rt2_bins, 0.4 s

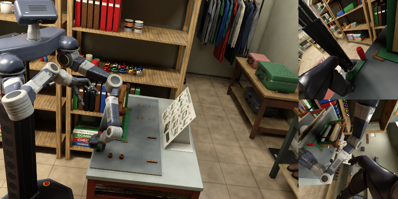R 361 9 396, 72 4 -69, 0 100 6, 96, tips 15 -12 123, 23 106 124, 7 106 125, -10 40 66, -21 39 60. L 375 105 29, -6 17 -98, 100 -5 -7, 43, tips 15 -18 124, 24 -75 125, 7 -76 125, -10 -41 61, -21 -39 56. Base. Camera 1060 -1113 1114, -29 84 -46, 91 39 14

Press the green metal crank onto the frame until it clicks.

0 128 128 128 128 128 128 0 128 128 128 128 128 128 128 128 128 128 128 128 128 128 128 127 126 167 128 128 128 142 128 128 128 128 128 128 128 128 128 128 128 130 128 128 131 128 128 128
